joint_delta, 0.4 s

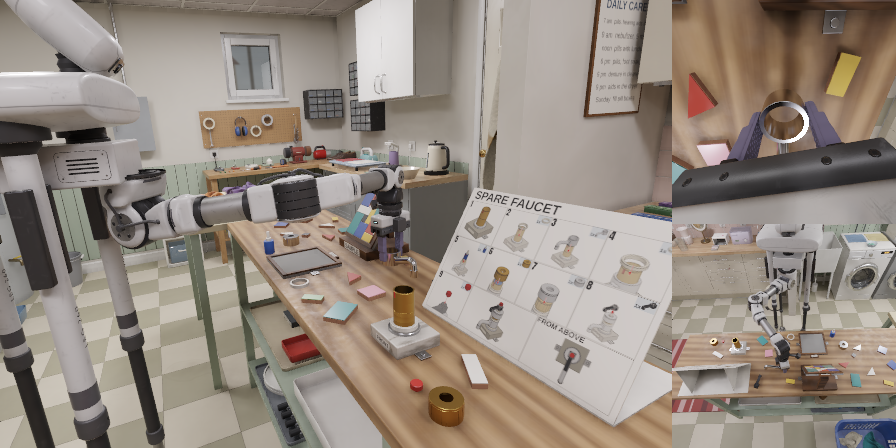R joints 30 97 -95 74 -82 87 -70, 855 71 53, 0 0 -100, 92 40 0, 53. Torso joints 623. Base. Camera 465 -913 439, 22 94 -26, 97 -24 -6

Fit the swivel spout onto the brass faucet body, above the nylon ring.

R619562536565551542671490
